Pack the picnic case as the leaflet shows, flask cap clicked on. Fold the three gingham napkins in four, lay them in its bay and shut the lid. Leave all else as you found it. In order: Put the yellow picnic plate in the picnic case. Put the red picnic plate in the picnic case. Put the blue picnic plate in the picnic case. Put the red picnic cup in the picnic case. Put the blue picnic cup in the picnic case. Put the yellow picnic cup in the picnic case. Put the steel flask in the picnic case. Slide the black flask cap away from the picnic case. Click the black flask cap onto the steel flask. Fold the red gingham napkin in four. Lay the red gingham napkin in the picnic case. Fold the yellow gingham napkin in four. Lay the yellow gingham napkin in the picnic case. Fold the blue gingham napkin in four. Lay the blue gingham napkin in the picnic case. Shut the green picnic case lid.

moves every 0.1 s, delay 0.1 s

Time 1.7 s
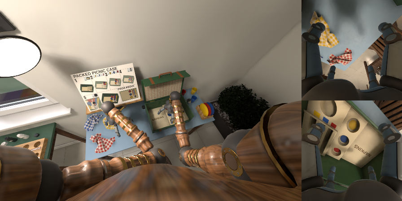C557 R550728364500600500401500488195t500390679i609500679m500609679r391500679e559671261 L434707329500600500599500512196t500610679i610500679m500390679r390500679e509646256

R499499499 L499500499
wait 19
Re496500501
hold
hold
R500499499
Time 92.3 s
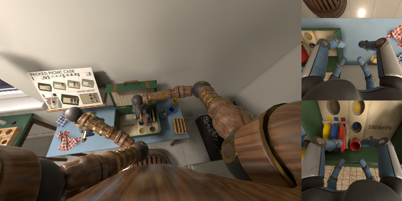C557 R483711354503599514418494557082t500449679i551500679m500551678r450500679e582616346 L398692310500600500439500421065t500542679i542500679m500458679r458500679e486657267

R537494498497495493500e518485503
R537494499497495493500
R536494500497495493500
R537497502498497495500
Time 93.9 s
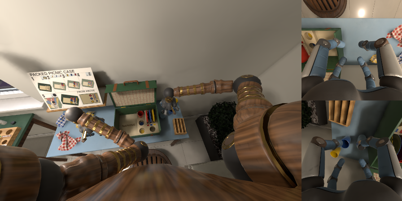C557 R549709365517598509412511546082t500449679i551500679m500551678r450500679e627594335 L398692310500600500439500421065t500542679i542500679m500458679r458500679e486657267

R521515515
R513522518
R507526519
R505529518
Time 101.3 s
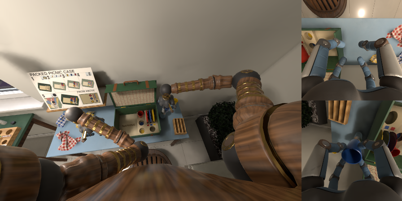C557 R538698362516598509412510546055t500464678i538500678m500539678r463500678e622591340 L398692310500600500439500421065t500542679i542500679m500458679r458500679e486657267

R468498481
R467498483
R466498485500500501500
R466499487
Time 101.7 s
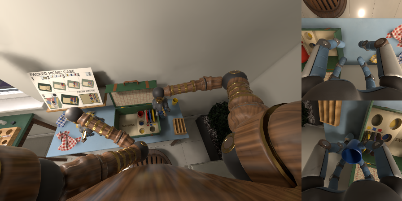C557 R524697355515598509412509547055t500464678i538500678m500539678r463500678e612596344 L398692310500600500439500421065t500542679i542500679m500458679r458500679e486657267

R466500489e469509511
R466501490e467508511
R465500491e467509509
R465500492e467510507
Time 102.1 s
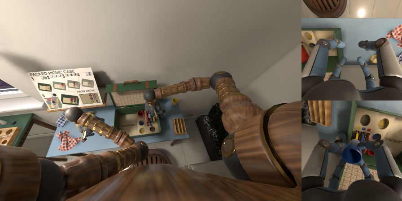C557 R511697351515599509412509547055t500464678i538500678m500539678r463500678e599600349 L398692310500600500439499421065t500542679i542500679m500458679r458500679e486657267

R465500492e466509506
R465501492e466508505
R466502492e467508504
R470506493e470509502
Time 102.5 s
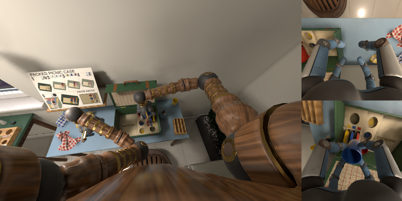C557 R494698347515598509412509547055t500464678i538500678m500539678r463500678e584604352 L398692310500600500439500421065t500542679i542500679m500458679r458500679e486657267

R474511494
R478517496501500501500
R483523497
R489528498
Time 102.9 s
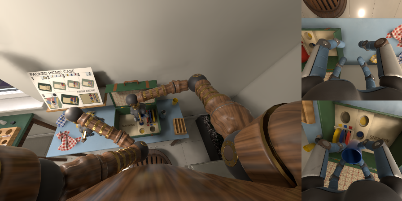C557 R483701345515598509412509547055t500464678i538500678m500539678r463500678e572609352 L398692310500600500439500421065t500542679i542500679m500458679r458500679e486657267

R492532499e488513493
R496533500e490512493
R498533499e492514492
R500530500e495514493
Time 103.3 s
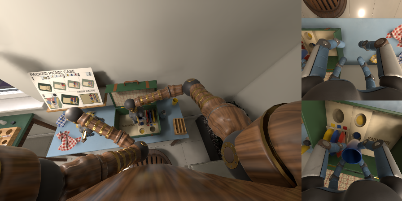C557 R478717345515598509412509547055t500464678i538500678m500539678r463500678e566615349 L398692310500600500439500421065t500542679i542500679m500458679r458500679e486657267

R501526500e496511494
R502521500
R501517499
R501513499
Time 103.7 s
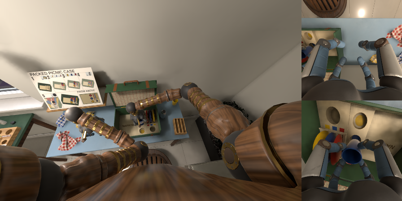C557 R478729346515598509412509547055t500464678i538500678m500539678r463500678e564620346 L398692310500600500439500421065t500542679i542500679m500458679r458500679e486657267

R501509499
R501504499
hold
hold
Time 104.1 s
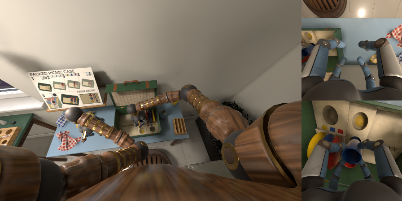C557 R478734346514599509412508547055t500464678i538500678m500539678r463500678e563623344 L398692310500600500439500421065t500542679i542500679m500458679r458500679e486657267

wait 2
R501500499
Rt500506498i488499496m501489496r511499496
R501499499
hold
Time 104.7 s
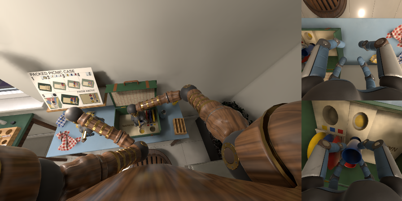C557 R478734346514599509412508547055t500464678i538500678m500538678r463500678e563623344 L398692310500600500439500421065t500542679i542500679m500458679r458500679e486657267

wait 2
R500501499
R500502499
R501503499
R501504499
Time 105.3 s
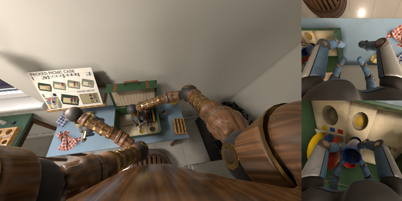C557 R478734346514599509412508547055t500463678i538499678m500538678r463500678e563623344 L398692310500600500439500421065t500542679i542500679m500458679r458500679e486657267

R501505499
R500505499
R500504500
R500504500
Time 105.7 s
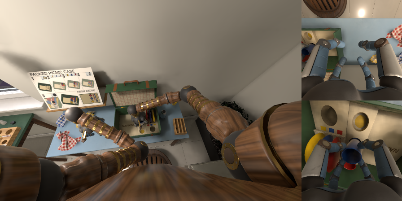C557 R479737346514599509412508547055t500463678i538499678m500538678r463500678e563624343 L398692310500600500439500421065t500542679i542500679m500458679r458500679e486657267

R501505499
R501505499
R500504499
R500504499
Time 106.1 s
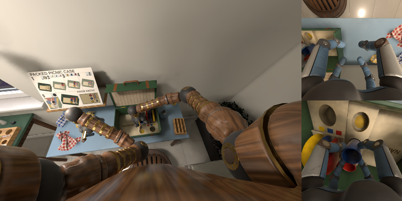C557 R479739346514599509412508547055t500463678i538499678m500538678r463500678e563625342 L398692310500600500439500421065t500542679i542500679m500458679r458500679e486657267

R501505499
R501505499
R500505499
R500504499e495500500
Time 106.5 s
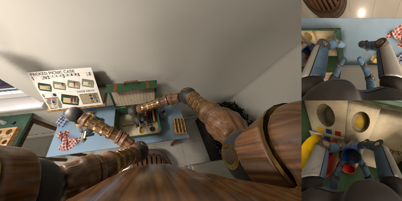C557 R479742346514599509412508547055t500463678i538499678m500538678r463500678e562626342 L398692310500600500439500421065t500542679i542500679m500458679r458500679e486657267

R500504499
R500504499
R501504498
R501502499
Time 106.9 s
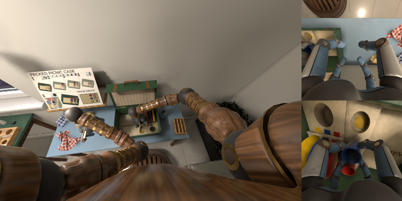C557 R479744346514599509412508547055t500463678i538499678m500538678r463500678e561627341 L398692310500600500439500421065t500542679i542500679m500458679r458500679e486657267

hold
hold
Rt500506498i489501496m500491497r509499497
Rt500503499i495500498m500496499r504500499
Rt500499500i501500500m500501500r499500500
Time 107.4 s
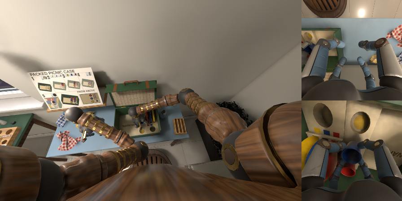C557 R479745346514599509412508547055t500463678i538499678m500538678r463500678e561627341 L398692310500600500439500421065t500542679i542500679m500458679r458500679e486657267

Rt500499500
Rt500498500i502500500m500502500r499500500
Rt500498500i502500500m500502500r498500500
Rt500496500i504500500m500504500r496500500
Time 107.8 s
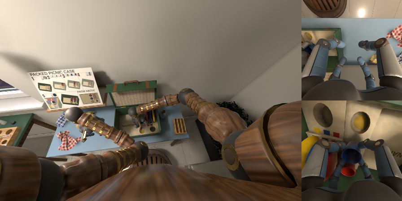C557 R479745346514599509412508547060t500461679i540500679m500540678r461500679e561627341 L398692310500600500439500421065t500542679i542500679m500458679r458500679e486657267

Rt500493500i506500500m500506500r493500500
Rm500504500
Rt500496500m500503500r495500500
hold
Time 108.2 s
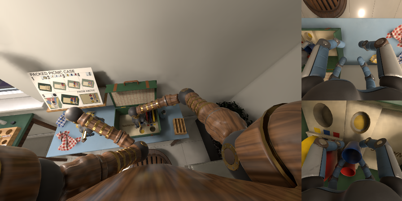C557 R479745346514599509412508547071t500454679i546500679m500545678r455500679e561627341 L398692310500600500439500421065t500542679i542500679m500458679r458500679e486657267

hold
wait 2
R500494499
R499489499t500497500i503500500m500503500r497500500
R499483499t500496500i504500500m500504500r496500500
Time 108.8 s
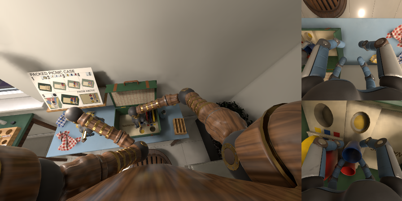C557 R479743346514599510412508547073t500454679i547500679m500546678r453500679e561627341 L398692310500600500439500421065t500542679i542500679m500458679r458500679e486657267

R499479499
R499477498t500498500e502489508
R500478498
R499478498
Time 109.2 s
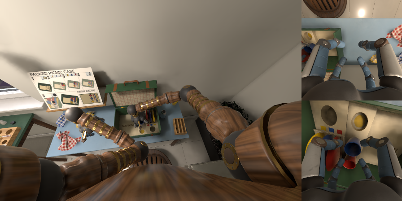C557 R478736346514599509412508547081t500450679i550500679m500550678r449500679e563623344 L398692310500600500439500421065t500542679i542500679m500458679r458500679e486657267

R499478497
R499482498
R500487499
R500493498
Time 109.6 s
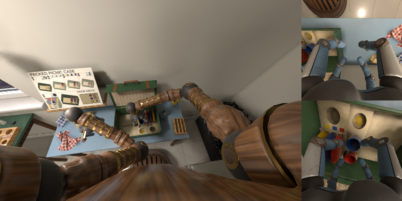C557 R478726345514599510412508547081t500449679i550500679m500550678r449500679e565620346 L398692310500600500439500421065t500542679i542500679m500458679r458500679e486657267

hold
hold
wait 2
R501495499
R502490499
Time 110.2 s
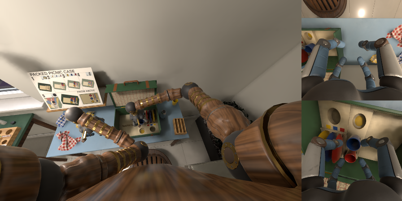C557 R477725345514599509412508547081t500449679i550500679m500550678r449500679e565619346 L398692310500600500439500421065t500542679i542500679m500458679r458500679e486657267

R504486499e503491505
R505482499
R507479500
R511479499
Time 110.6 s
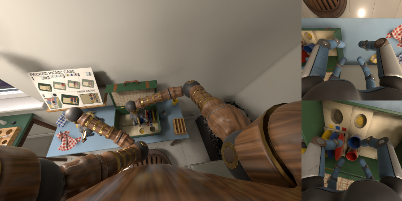C557 R479719345514599510412508547081t500449679i550500679m500550678r449500679e567616348 L398692310500600500439500421065t500542679i542500679m500458679r458500679e486657267

R520482501500502502500
R528485504500503503500
R534490506500503504500e541491498
R537494506500503504500e545491495
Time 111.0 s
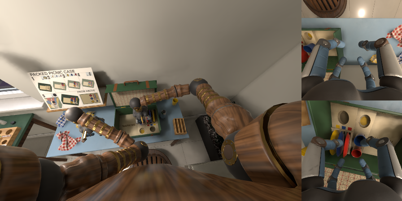C557 R487711346512599510413506549081t500449679i550500679m500550678r449500679e579613349 L398692310500600500439500421065t500542679i542500679m500458679r458500679e487657267

R538495507500504504500e547492491
R537495506500504505500e547491488
R537495506501503504500
R537495507501503504500
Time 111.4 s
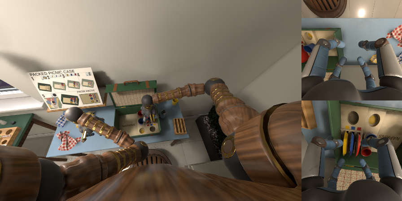C557 R501709349506599509415500553081t500449679i550500679m500550678r449500679e599609344 L398692310500600500439500421065t500542679i542500679m500458679r458500679e486657267

R537496508500503504500
R536497510500503503500
R535499513e530486487
R533501516500501500500e524486490
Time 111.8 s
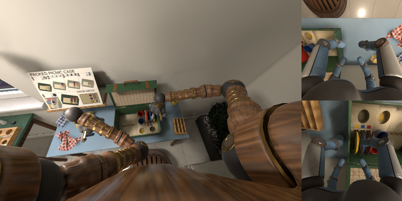C557 R519707353499599510418493557081t500449679i550500679m500550678r449500679e618605336 L398692310500600500439500421065t500542679i542500679m500458679r458500679e486657267

R532502518e522486491
R531503518500500500500e519488491
R532503519e518487491
R532503519
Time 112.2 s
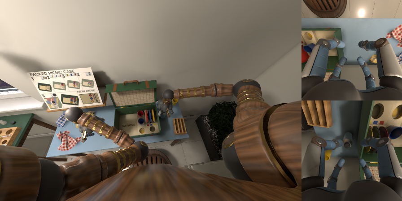C557 R532708360499599510419493558081t500449679i550500679m500550678r449500679e629599331 L398692310500600500439500421065t500542679i542500679m500458679r458500679e486657267

R533502519
R532502518
R531503518
R531503518e510490494
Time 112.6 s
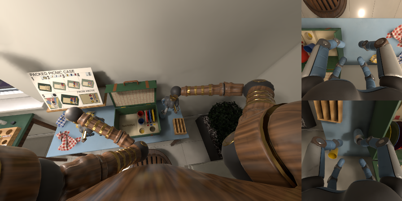C557 R549710370498599510418493557081t500449679i550500679m500550678r449500679e636594326 L398692310500600500439500421065t500542679i542500679m500458679r458500679e485657267

R529504520e507491497
R526506522e504496498
R521510525e498501502
R516512528e492504506
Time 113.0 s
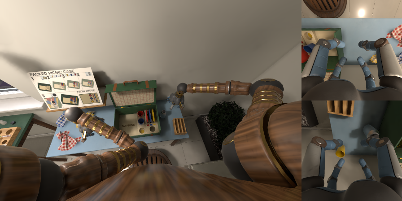C557 R562712379498599510418493557081t500449679i550500679m500550678r449500679e640590324 L398692310500600500439500421065t500542679i542500679m500458679r458500679e485657267

R513514530e489507508
R512514531e486510510
R511515530e485509511
R511515530
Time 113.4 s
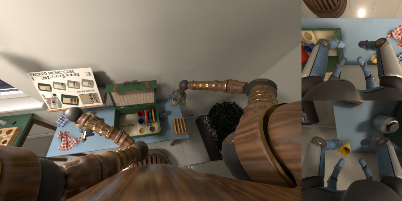C557 R569718391499600510418493557081t500449679i550500679m500550678r449500679e636593327 L398692310500600500439500421065t500542679i542500679m500458679r458500679e485657267

R510516529
R509518526
R506523519
R504527512
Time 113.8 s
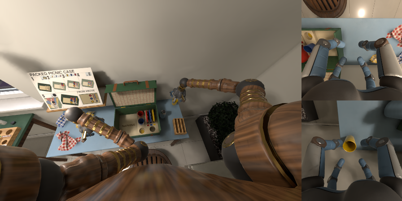C557 R574727406498600510418493557081t500449679i550500679m500550678r449500679e629598331 L398692310500600500439500421065t500542679i542500679m500458679r458500679e485657267

R501529505e482520503
R500527501e483518503
R499523499e485516502
R499518499
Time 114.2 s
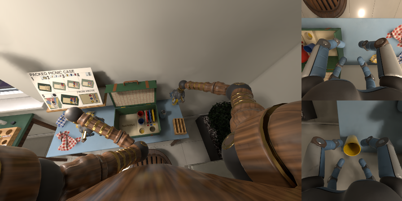C557 R576740410498600510418493557081t500449679i550500679m500550678r449500679e621607332 L398692310500600500439500421065t500542679i542500679m500458679r458500679e485657267

R498513499
R499510499
hold
R499500499
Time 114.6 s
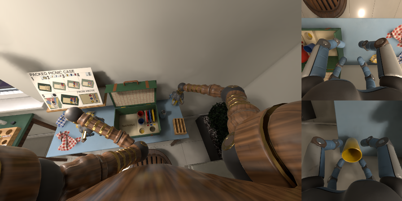C557 R576747410498599510418493558081t500449679i550500679m500550678r449500679e618612332 L398692310500600500439500421065t500542679i542500679m500458679r458500679e485657267

hold
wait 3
R498498499
hold
hold
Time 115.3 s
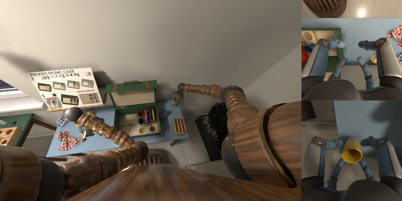C557 R575748410499599510419493558081t500449679i550500679m500550678r449500679e617612332 L398692310500600500439500421065t500542679i542500679m500458679r458500679e485657267

hold
Rt500505500i495500500m500495500r506500500
Rt500511500i489500500m500490500r511500500
Rt500512500i488500500m500489500r512500500
Rt500512500i488500500m500489500r512500500
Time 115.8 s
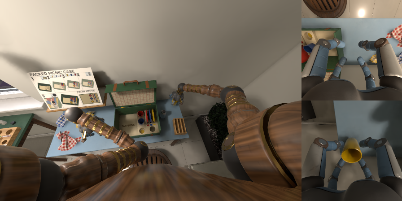C557 R575747410499599510419493558068t500457679i544500679m500544679r456500679e617612332 L398692310500600500439500421065t500542679i542500679m500458679r458500679e485657267

Rt500511500i488500500m500489500r512500500
Rt500501499i498500499m500499499r502500499
Rt500503497i494500496m500495497r506500496
Rt500506496i490500494m500490495r511500494
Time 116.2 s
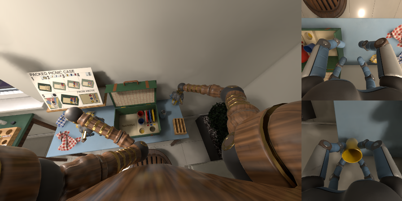C557 R575747410499599510419493558058t500462680i539500680m500540679r461500680e618612332 L398692310500600500439500421065t500542679i542500679m500458679r458500679e485657267

Rt500507497i489500495m500489496
hold
hold
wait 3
R499495498
